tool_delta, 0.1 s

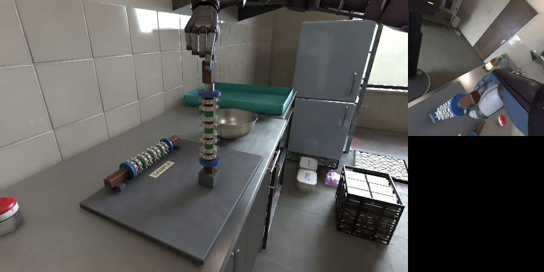R 10 54 506, 0 100 0, -12 0 -99, 24, tips 13 14 104, 13 64 105, 5 36 62, -8 34 55, -18 32 50. Base. Camera 372, 0 40 92, 100 1 0

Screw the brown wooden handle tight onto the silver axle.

R500500500500500502499t500503500i500497500m500500500r500500499l500500499 B500500500
